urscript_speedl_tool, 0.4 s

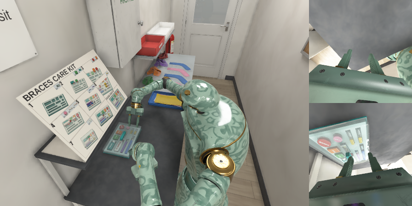R -143 795 805, -13 81 -57, 98 0 -21, 45. L -40 764 412, 2 100 2, 84 -2 53, 50. Base. Camera 887, 0 60 80, 100 0 0

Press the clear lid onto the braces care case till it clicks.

speedl(in_tool([0.067, 0.121, -0.070, -0.04, 0.20, -0.06]), a=5) # right
rq_move(151) # right
speedl(in_tool([0.000, 0.000, 0.000, 0.00, 0.00, 0.00]), a=5) # left
rq_move(139) # left
set_base([0.000, 0.000, 0.000])
